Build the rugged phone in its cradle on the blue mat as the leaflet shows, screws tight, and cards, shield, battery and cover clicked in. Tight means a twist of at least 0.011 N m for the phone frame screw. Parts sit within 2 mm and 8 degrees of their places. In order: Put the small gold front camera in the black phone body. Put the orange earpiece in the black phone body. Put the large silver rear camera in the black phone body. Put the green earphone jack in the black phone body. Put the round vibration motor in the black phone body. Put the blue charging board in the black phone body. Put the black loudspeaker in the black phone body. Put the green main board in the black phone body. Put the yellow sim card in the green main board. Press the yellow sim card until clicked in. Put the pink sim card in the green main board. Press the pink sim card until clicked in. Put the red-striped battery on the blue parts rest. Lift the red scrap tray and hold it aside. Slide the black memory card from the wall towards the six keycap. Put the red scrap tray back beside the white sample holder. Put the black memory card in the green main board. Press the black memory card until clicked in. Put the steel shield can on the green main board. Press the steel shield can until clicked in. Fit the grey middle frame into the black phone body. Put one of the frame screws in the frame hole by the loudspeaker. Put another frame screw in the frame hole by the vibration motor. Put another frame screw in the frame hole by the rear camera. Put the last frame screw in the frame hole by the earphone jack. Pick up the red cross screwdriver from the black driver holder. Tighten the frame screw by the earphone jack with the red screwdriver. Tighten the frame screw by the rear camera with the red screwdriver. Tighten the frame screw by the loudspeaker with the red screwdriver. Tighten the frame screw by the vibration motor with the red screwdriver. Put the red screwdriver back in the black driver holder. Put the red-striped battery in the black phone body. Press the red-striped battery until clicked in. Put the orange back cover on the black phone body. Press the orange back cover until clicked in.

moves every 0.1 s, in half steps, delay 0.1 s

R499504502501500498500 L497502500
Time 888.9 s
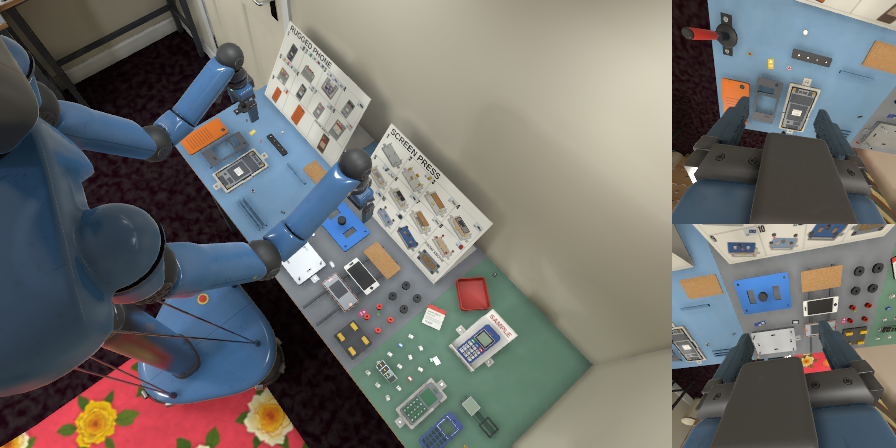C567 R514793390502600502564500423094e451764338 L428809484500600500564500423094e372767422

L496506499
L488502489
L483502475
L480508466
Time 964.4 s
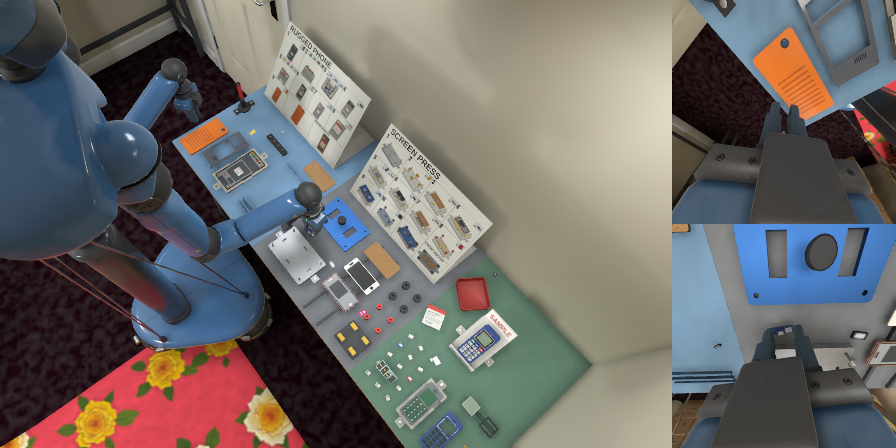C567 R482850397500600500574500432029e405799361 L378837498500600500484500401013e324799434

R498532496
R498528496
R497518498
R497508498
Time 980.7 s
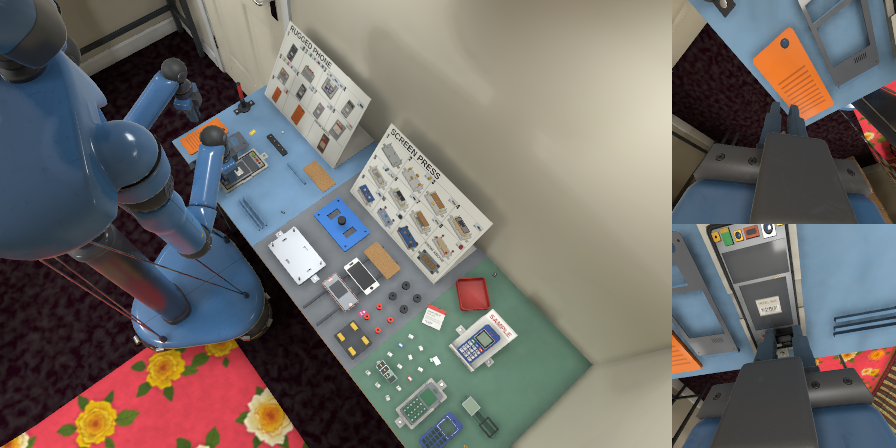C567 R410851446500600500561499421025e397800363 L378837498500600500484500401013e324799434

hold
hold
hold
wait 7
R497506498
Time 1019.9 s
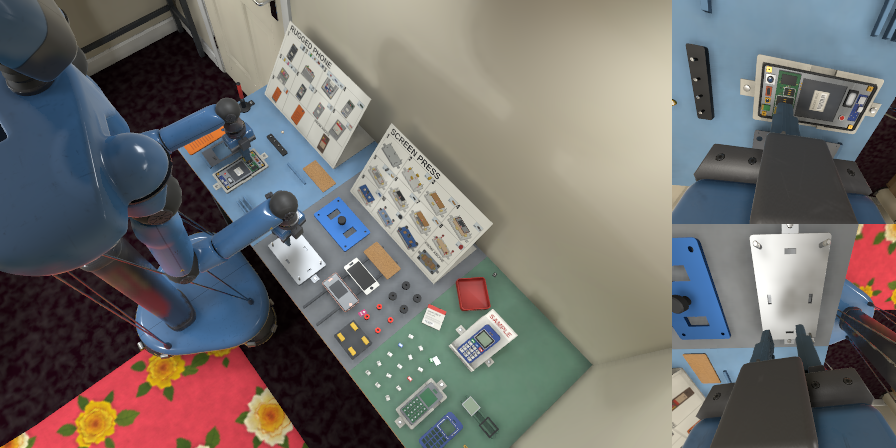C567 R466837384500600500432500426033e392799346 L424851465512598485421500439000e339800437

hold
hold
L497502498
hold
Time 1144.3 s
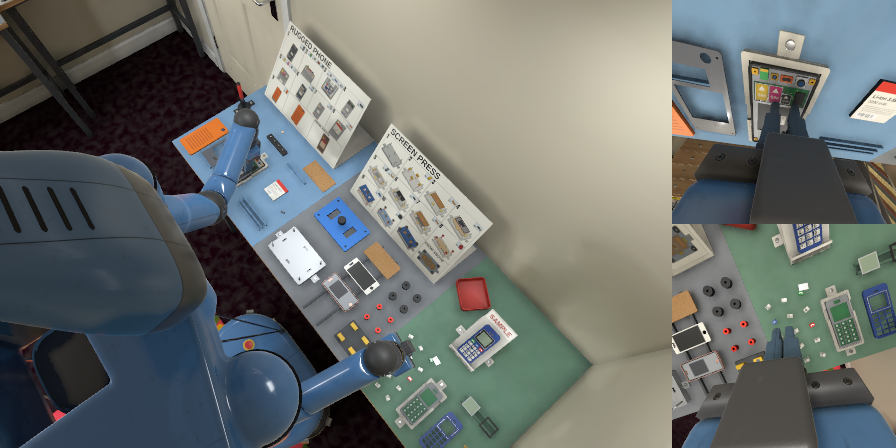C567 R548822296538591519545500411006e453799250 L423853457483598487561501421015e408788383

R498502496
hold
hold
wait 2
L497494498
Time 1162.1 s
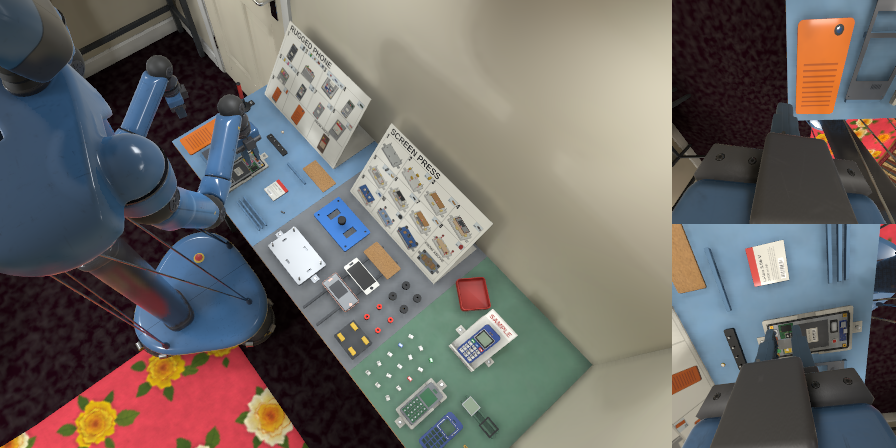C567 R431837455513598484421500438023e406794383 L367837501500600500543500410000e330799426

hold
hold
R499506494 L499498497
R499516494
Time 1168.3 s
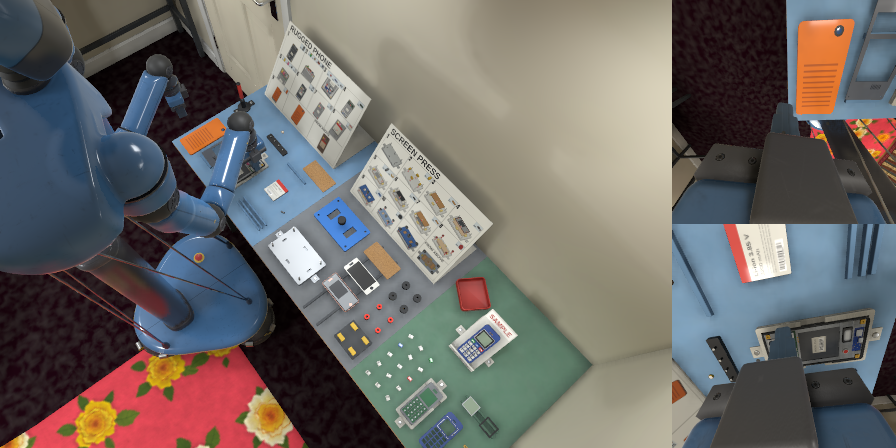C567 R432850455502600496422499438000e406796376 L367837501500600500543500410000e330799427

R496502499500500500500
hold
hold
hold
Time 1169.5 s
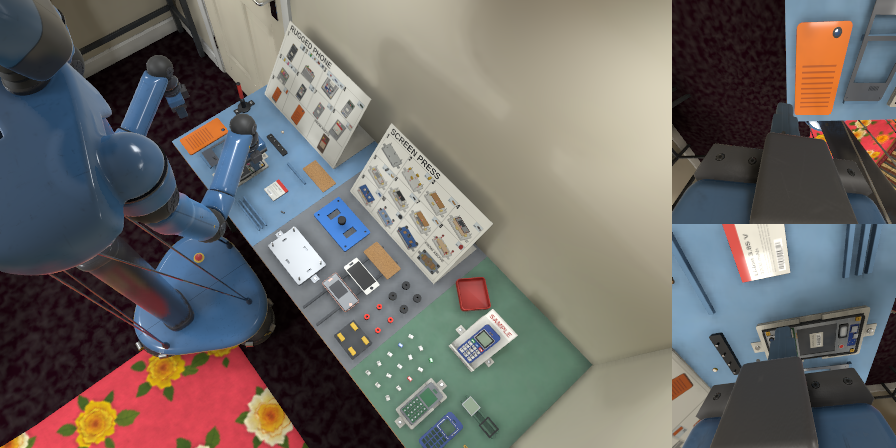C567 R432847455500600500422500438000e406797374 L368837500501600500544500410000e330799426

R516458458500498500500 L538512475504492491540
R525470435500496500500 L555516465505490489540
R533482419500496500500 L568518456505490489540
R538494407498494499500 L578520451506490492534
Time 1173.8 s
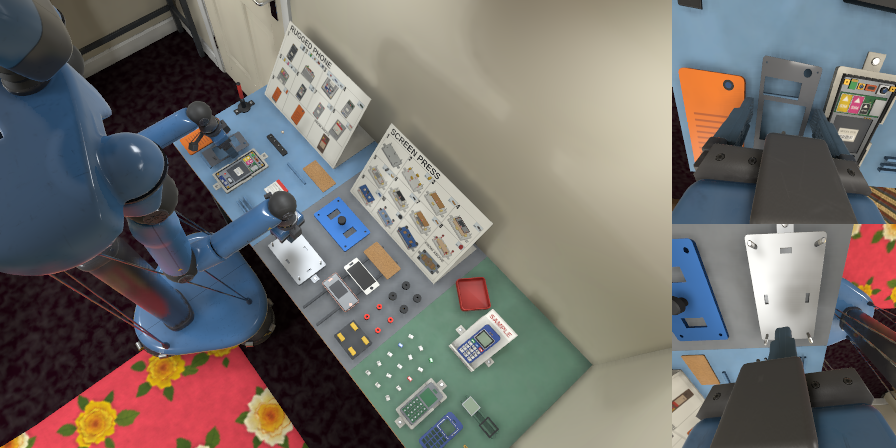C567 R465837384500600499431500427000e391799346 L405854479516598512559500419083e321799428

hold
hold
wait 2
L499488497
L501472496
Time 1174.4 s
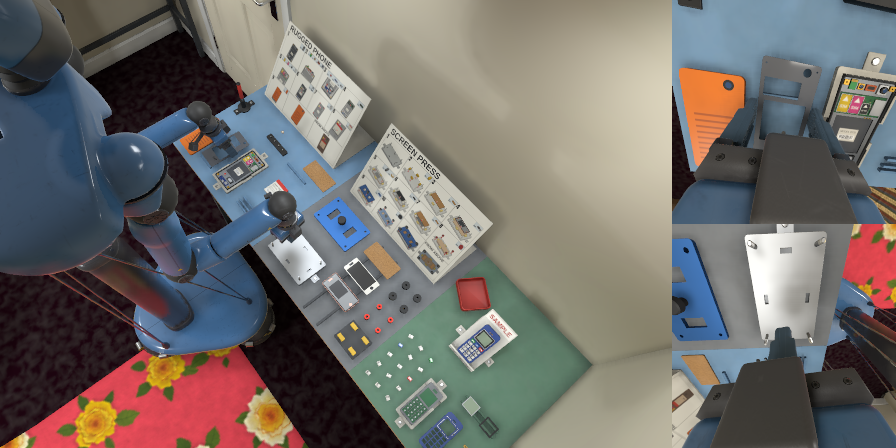C567 R465837384500600499431500427000e391799346 L405854479516598512559500419074e321799428

L507466483
L517468468501498498500
L533480447
L543494432500498500500
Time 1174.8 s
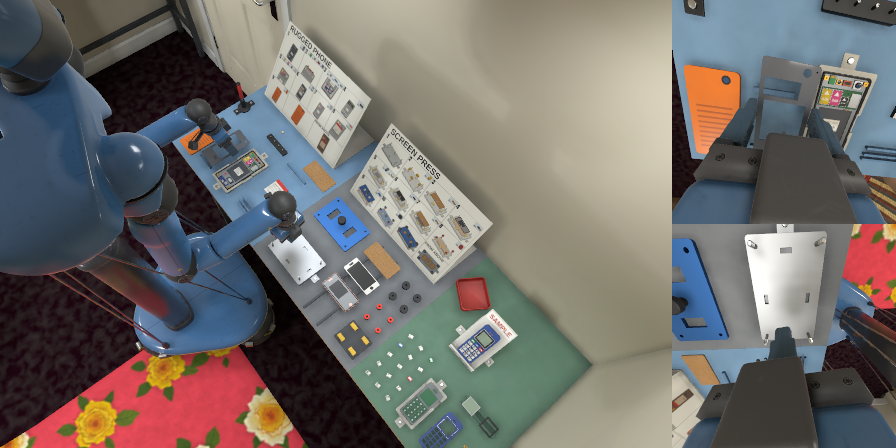C567 R465837384500600499431500427000e391799346 L408846475517598513560500420074e321799429

L542504430
L538508436498498499500
L529516450498498499500
L519522465500498500500
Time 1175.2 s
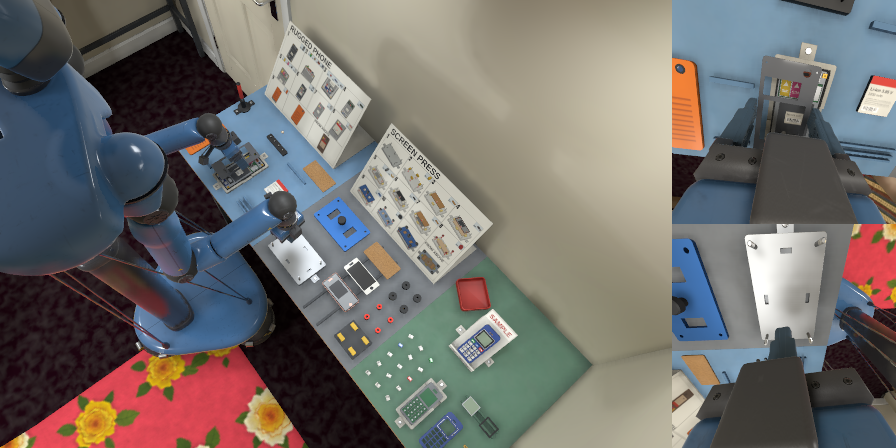C567 R466837384500600499431499427000e391799346 L418847461517598513561500421074e325799434

L509522479
L501518491
hold
hold
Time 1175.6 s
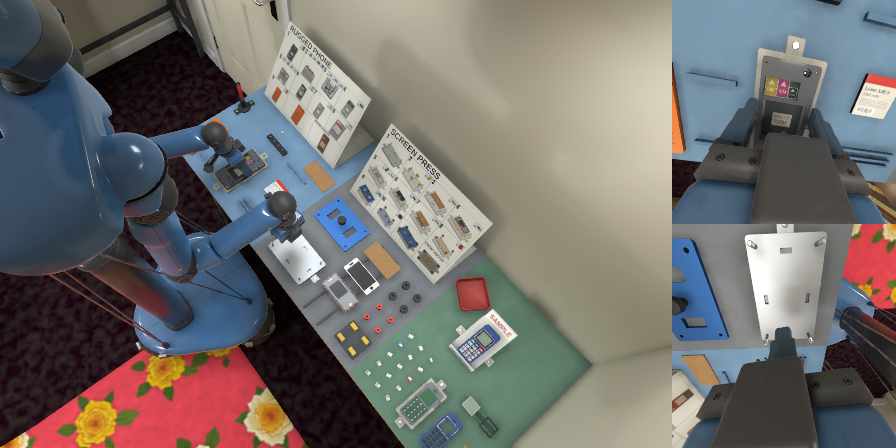C567 R465837384500600499431500427000e391799346 L420851458517598513562500421074e326800435

hold
hold
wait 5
L498508496499500502500
L498512496
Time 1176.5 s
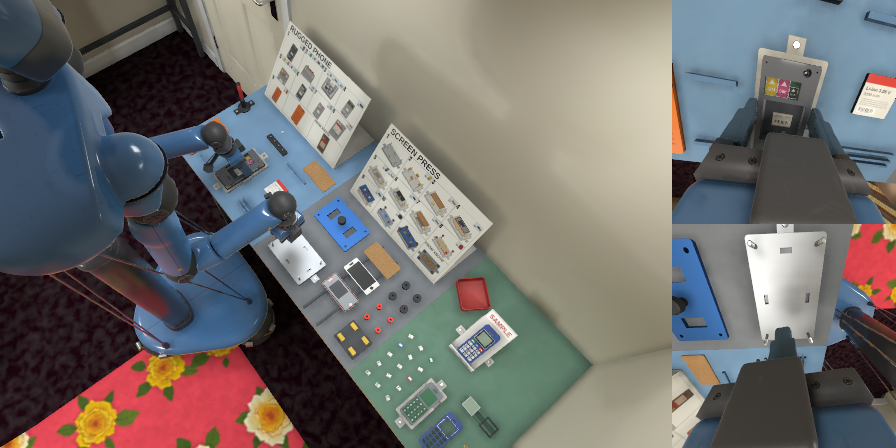C567 R465837384500600499431500427000e391799346 L420851458517598513561500421074e326800435

L498512496
L498510496
hold
L498504496500500500507
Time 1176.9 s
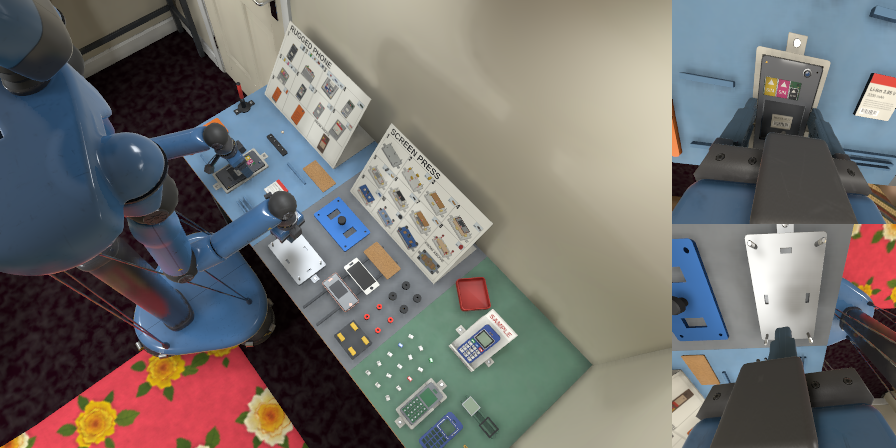C567 R465837384500600499431500427000e391799346 L420853458516598512562500421074e327800435

hold
hold
hold
hold
hold
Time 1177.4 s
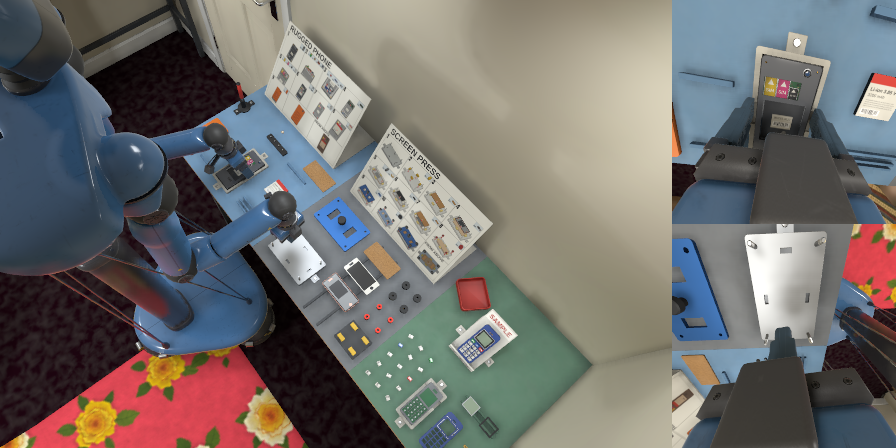C567 R465837384500600499431499427000e391799346 L420853458516598512562500421081e327800435

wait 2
L498496496
L498490496
L498490496
L498492496500500500474
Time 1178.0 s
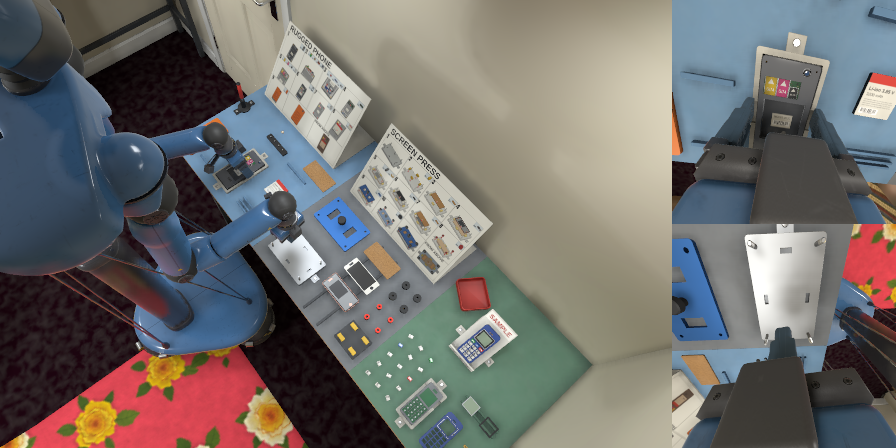C567 R465837384500600499431500427000e391799346 L420852457516598512562500421081e327800435

hold
L498502499
L498508499
L499510497
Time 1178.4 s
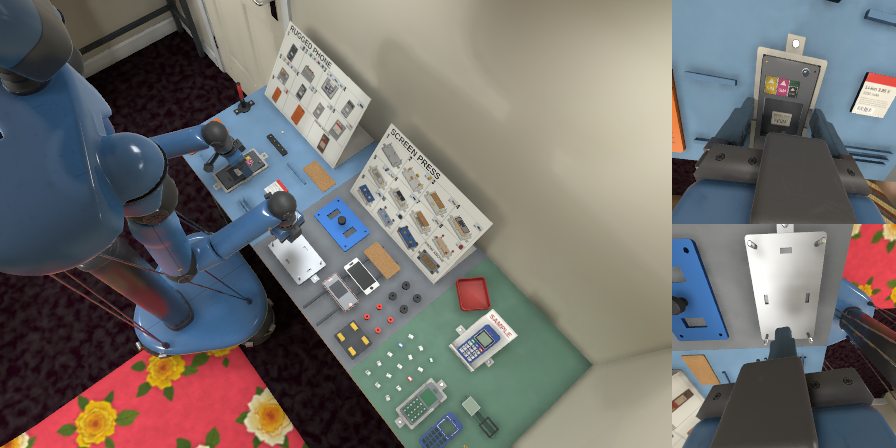C567 R465837384500600499431500427000e391799346 L420850458516598512562500421081e327800435

hold
L498504496
L498504496
hold
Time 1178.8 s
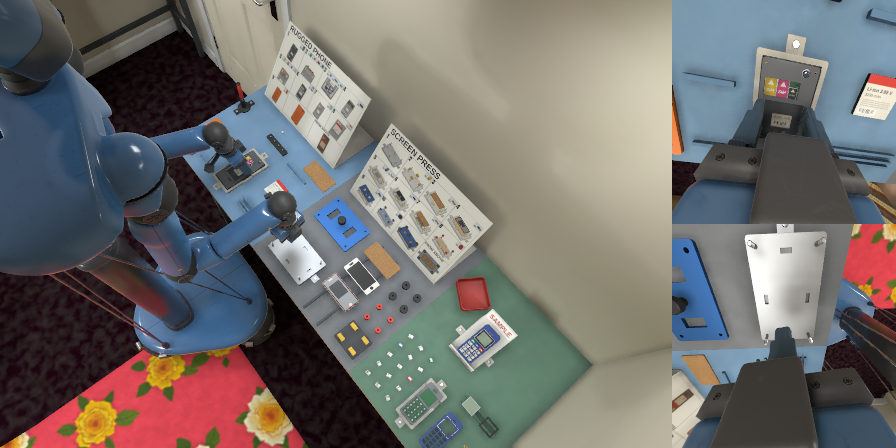C567 R465837384500600499431500427000e391799346 L420852458516598512562500421055e327800435

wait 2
L498504496
L498506496
L497506498
L497506498
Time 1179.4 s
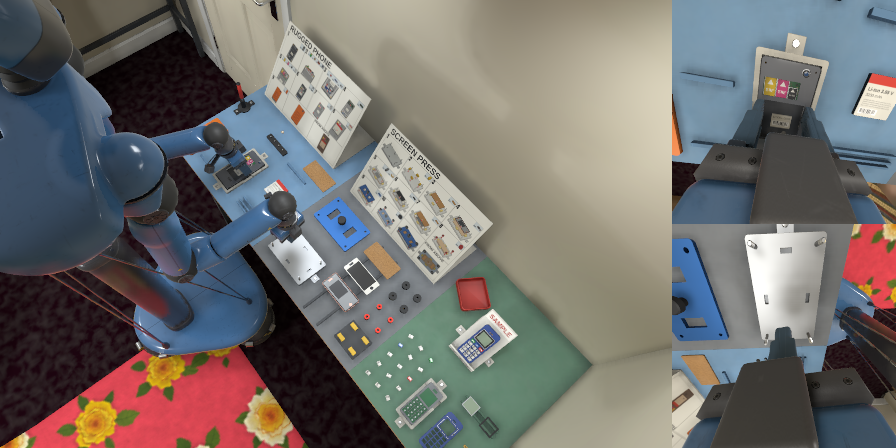C567 R465837384500600499431500427000e391799346 L420852457516598512562500421055e327800435

hold
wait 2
L492506497
L493506496
L496506492
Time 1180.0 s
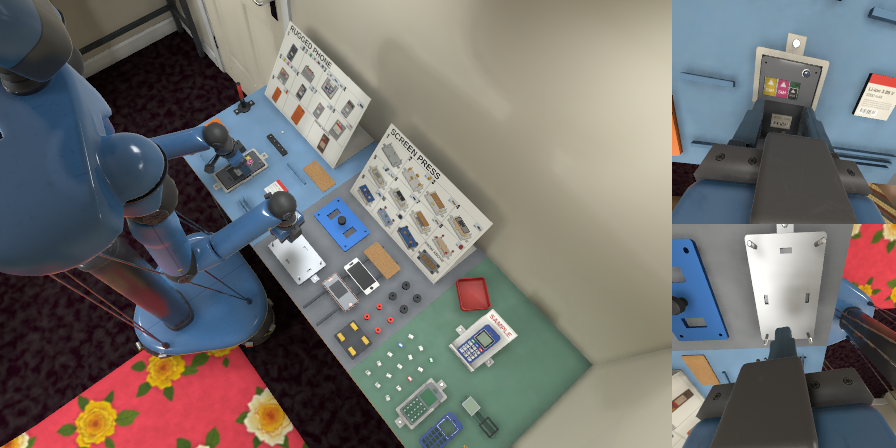C567 R465837384500600499431500427000e391799346 L420852458516598512562500421055e327800435

L500506493
L502506497
L503506499
L499506502
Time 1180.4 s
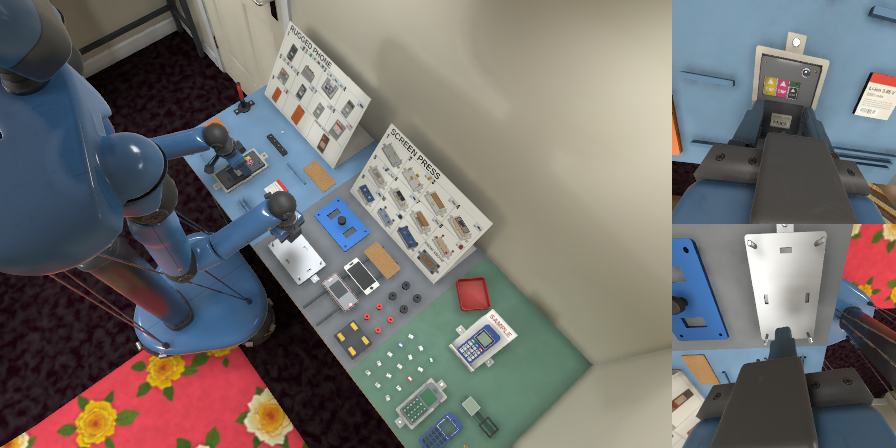C567 R465837384500600499431500427000e391799346 L420852457516598513562500421055e327800435

L496504502
R498504499 L497506498
hold
L496504495
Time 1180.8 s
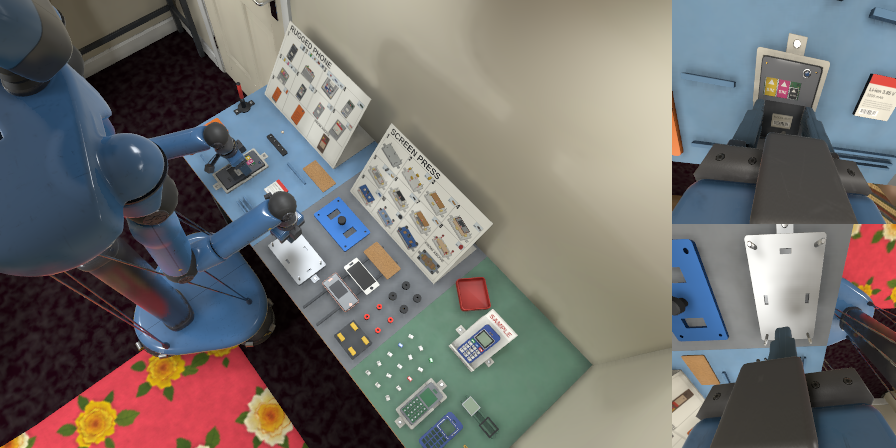C567 R465837384500600499431500427000e391799346 L420852458516598512562500421055e327800435

hold
hold
hold
L493506496
L491506496
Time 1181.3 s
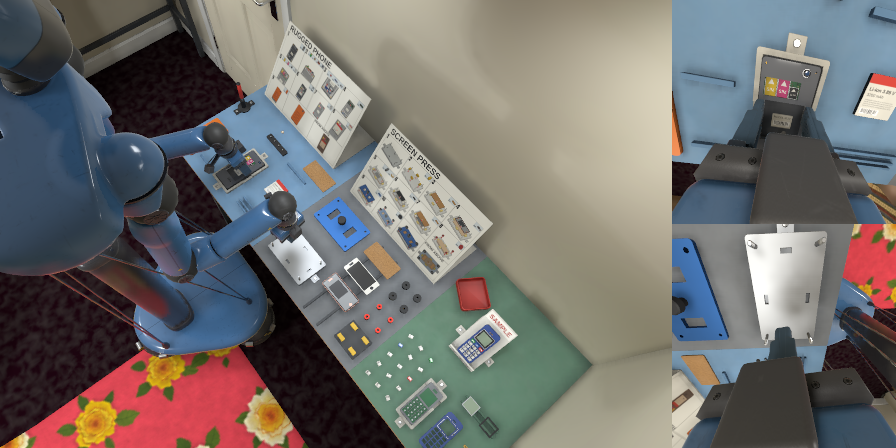C567 R465837384500600499431500427000e391799346 L420852458516598512562500421055e327800435

L493506493
L498506492
L503506495
L506504499
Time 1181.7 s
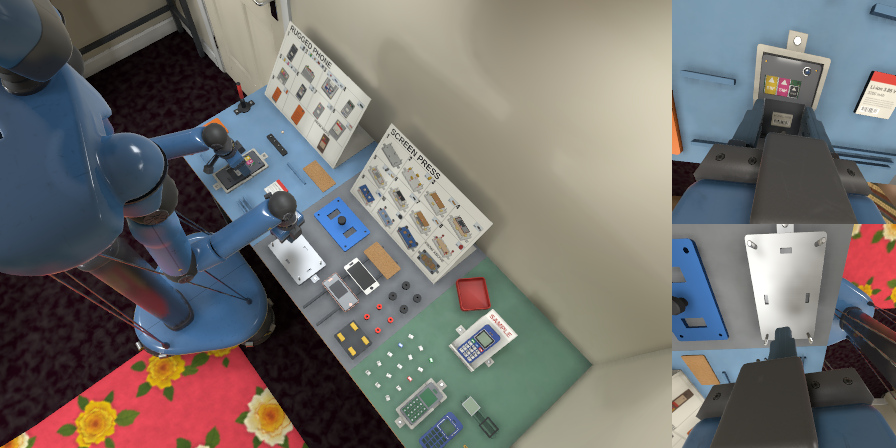C567 R465837384500600499431500427000e391799346 L420852457516598513562500421055e326800435

L502504504
L497504505
L494506498
L494506494
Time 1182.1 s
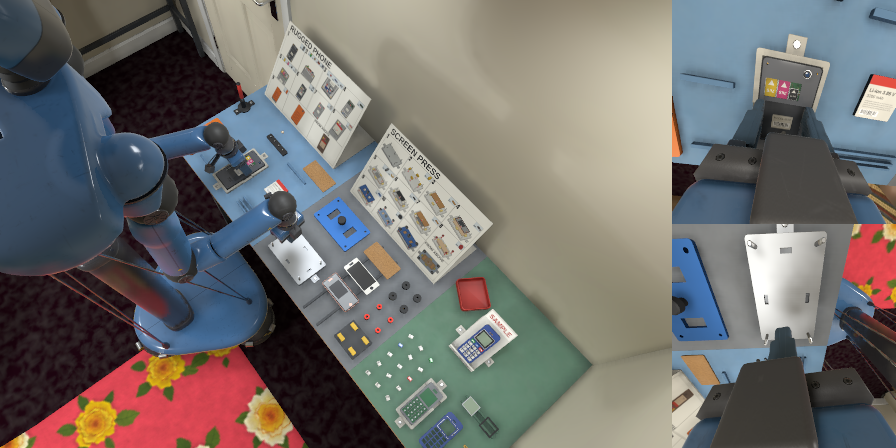C567 R465837384500600499431500427000e391799346 L420852458516598512562500421055e327800435

L496506492
hold
hold
L497496498497500505500
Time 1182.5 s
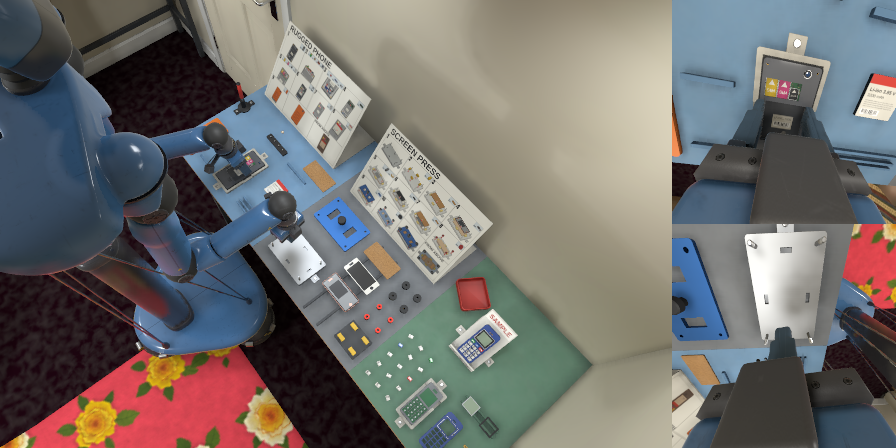C567 R465837384500600499431500427000e391799346 L420852458516598512562500421055e327800435

L496492495492500512500
L499490494485500519500
L498492496481500525500
L498494499486500517500
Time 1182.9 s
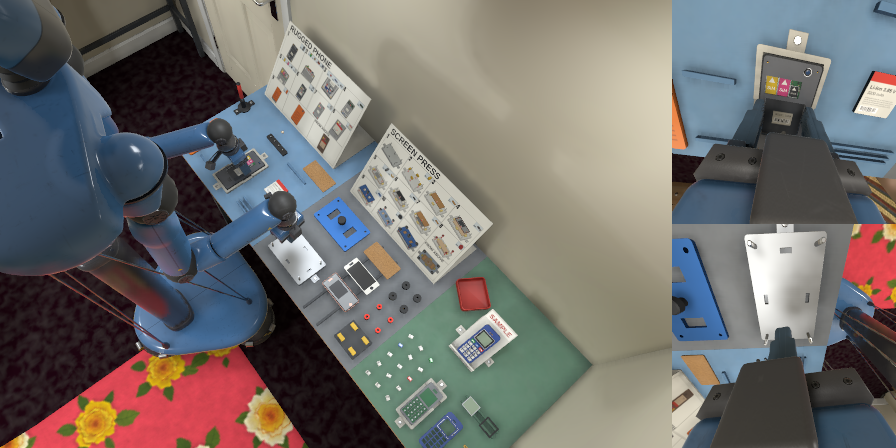C567 R465837384500600499431500427000e391799346 L420851457508600506561500421055e332800435

hold
hold
hold
hold
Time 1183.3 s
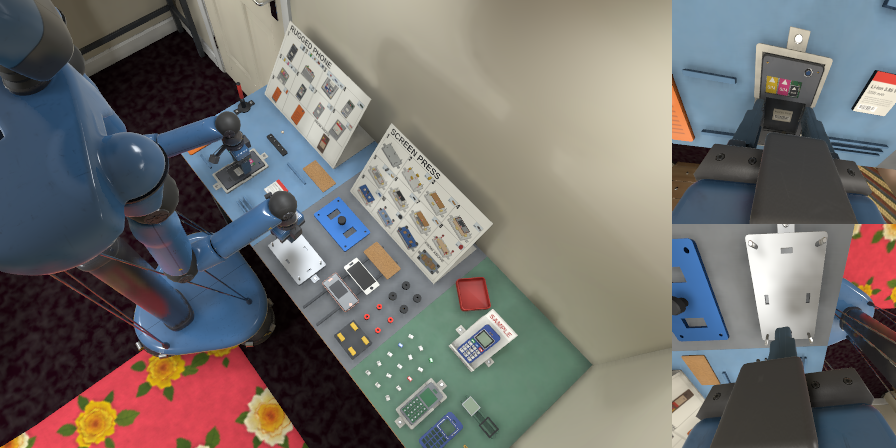C567 R466837384500600499431499427000e391799346 L420850458500600499561500421055e337800437

hold
hold
hold
hold
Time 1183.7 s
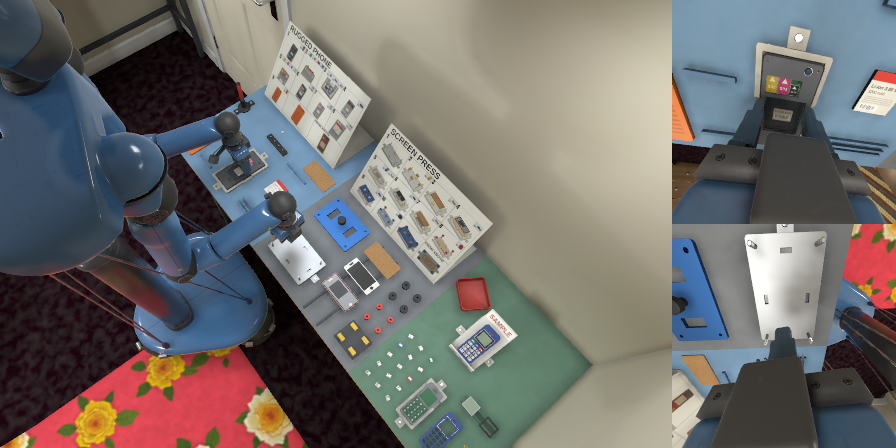C567 R465837384500600499431500427000e391799346 L420850458500600500561500421055e337800437

L498502496
hold
L499500497
L503492499
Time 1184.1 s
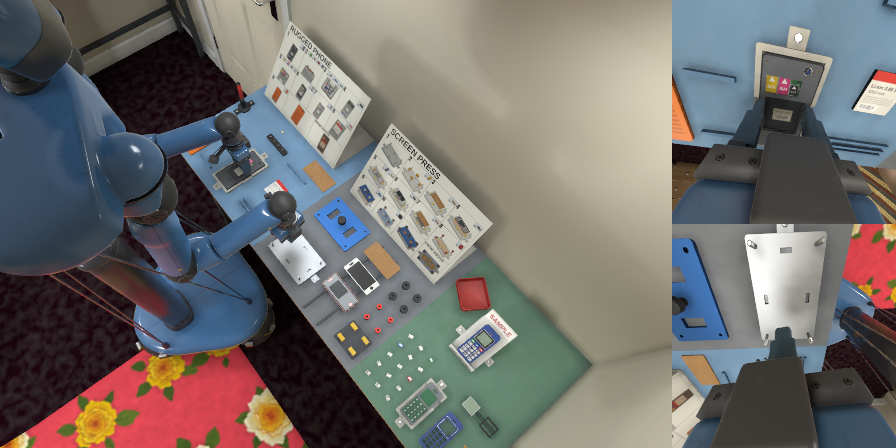C567 R465837384500600499431500427000e391799346 L420850457500600500561500421055e337800437

L509482504500502500460
L528484512502508501460
L549490521502514501460
L565496529500518500500
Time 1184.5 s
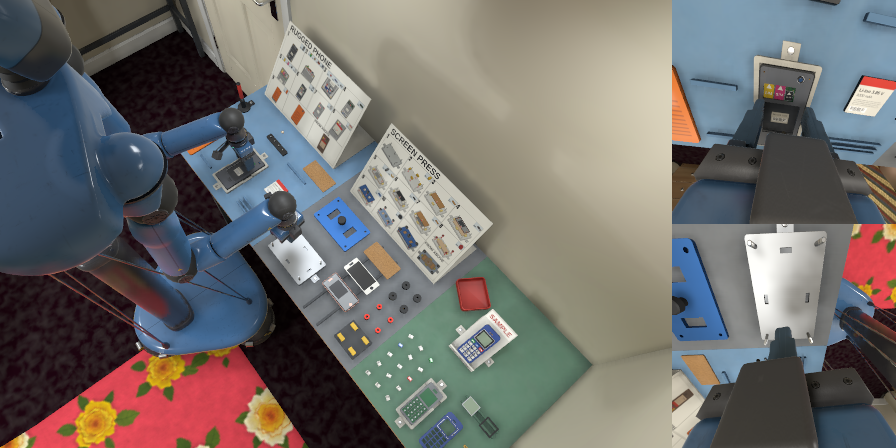C567 R465837384500600499431500427000e391799346 L425847460500600500558500419055e341800438

L573500535500520500500
L578500538500522500469
L578500538501522498500
L573502535501522498500
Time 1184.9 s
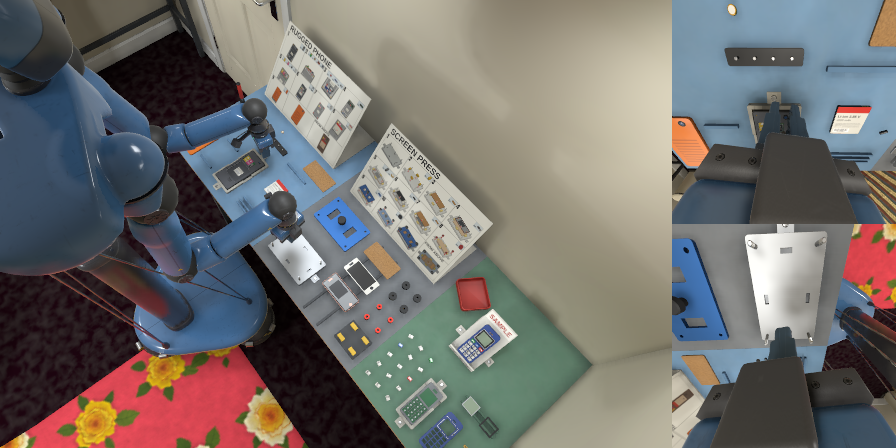C567 R466837384500600499431500427000e391799346 L442846468499600500544500410015e358797442

L563504528501522498500
L549506521501520498500
L535510516501516498500
L518512509500510500500
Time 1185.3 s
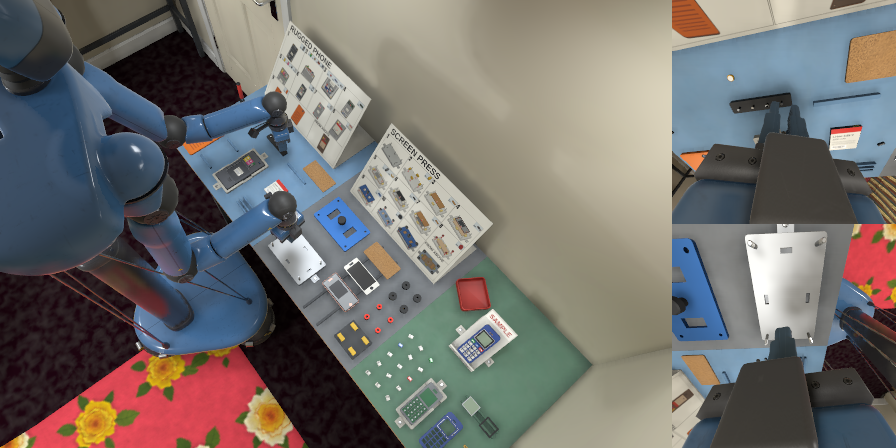C567 R466837384500600499431500427000e391799346 L455848475500600500530500405015e373791447

L504512501
L498508496
L495502497501500498500
hold
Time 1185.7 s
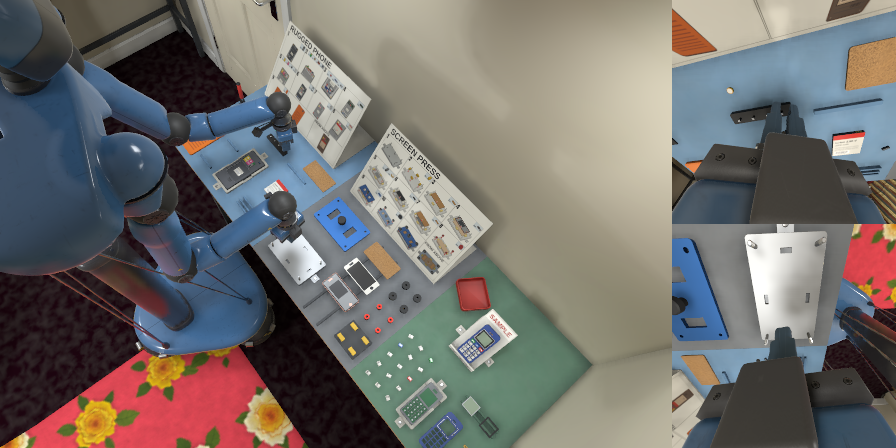C567 R465837384500600499431499427000e391799346 L457850476499600500527500404012e376789449

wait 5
L498500499
hold
L498498499
hold
hold
hold
hold
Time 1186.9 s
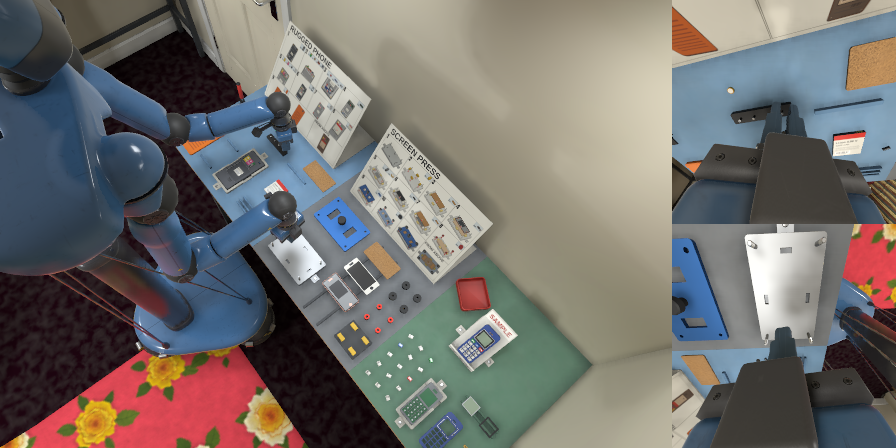C567 R465837384500600499431500427000e391799346 L457850476500600500527500404012e375789448

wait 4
L498506496
L498512496
L498514499
L498512499
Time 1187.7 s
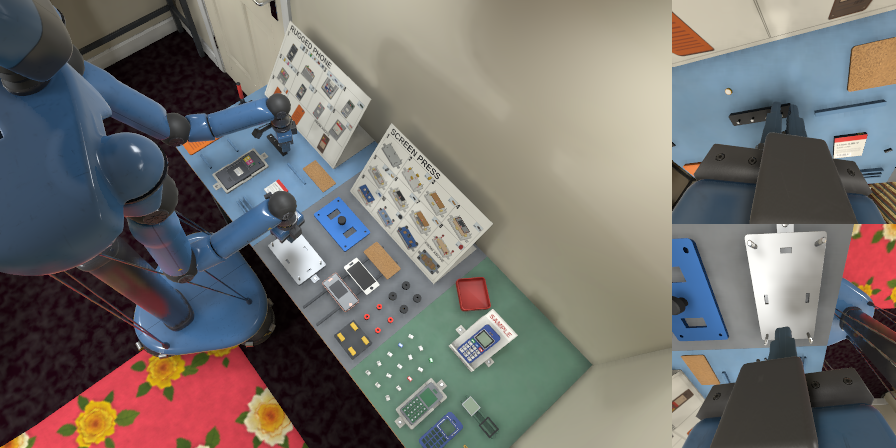C567 R465837384500600499431500427000e391799346 L457851476500600500527500404012e375789448

L498506499
hold
hold
L499498497499500497488
hold
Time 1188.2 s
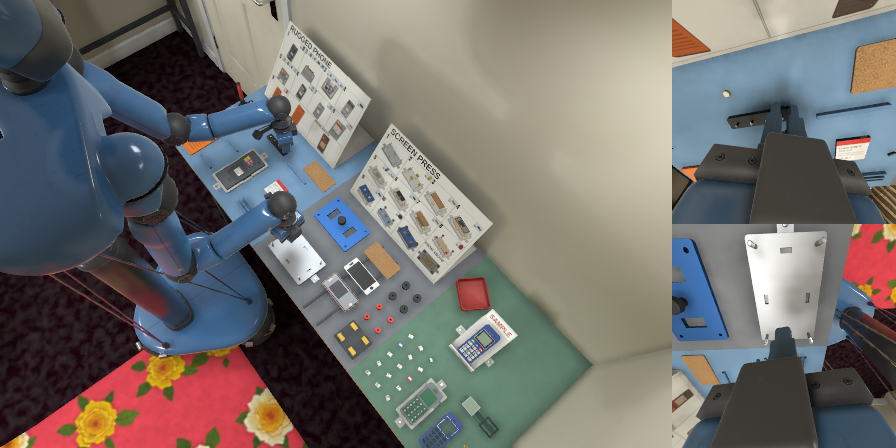C567 R465837384500600499431500427000e391799346 L457853476499600500527500404012e375789449

L500496500501500498500
hold
L499496497
hold
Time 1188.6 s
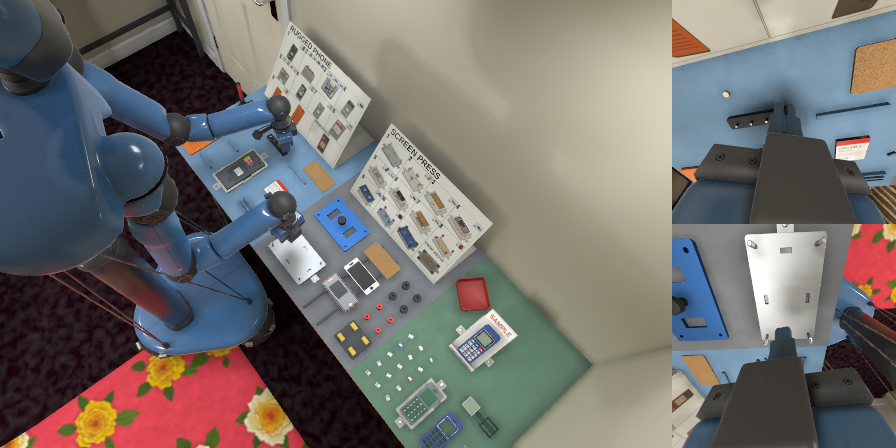C567 R465837384500600499431500427000e391799346 L457853476500600500527500404004e375789449

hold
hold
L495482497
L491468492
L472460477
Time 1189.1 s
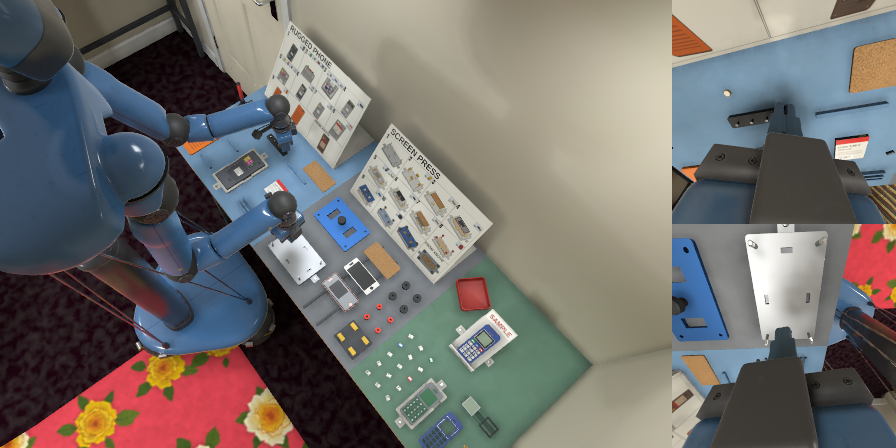C567 R466837384500600499431499427000e391800346 L457851476500600500527500404003e375790448

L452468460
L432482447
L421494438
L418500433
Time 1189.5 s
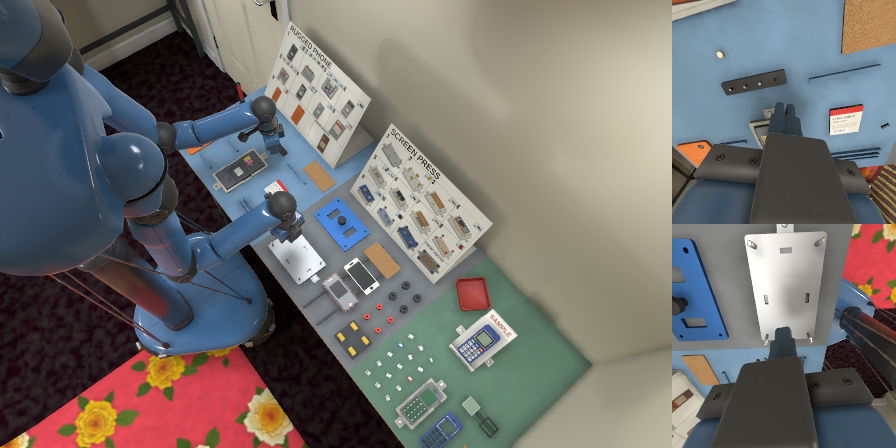C567 R465837384500600499431500427000e391799346 L445845467501600500527500404003e365794444

L416504432
L416504432
L415504433
L420506437
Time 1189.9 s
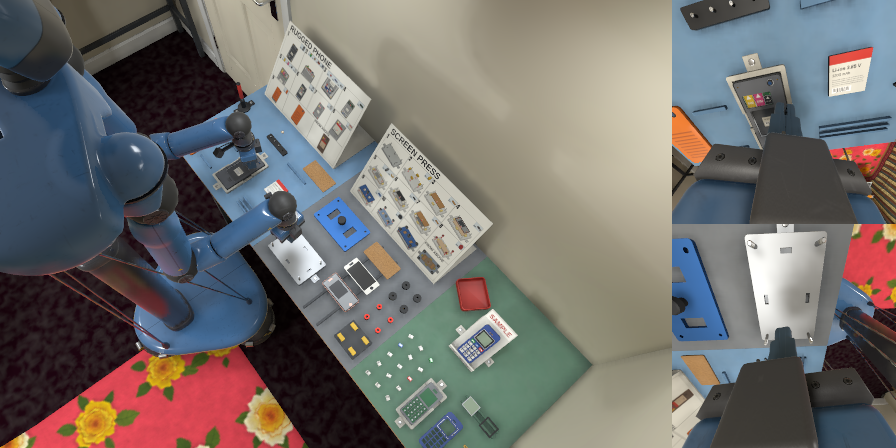C567 R465837384500600499431499427000e391799346 L428844452501600501527500404003e346799438

L428510442
L443516452
L457522464
L476524479
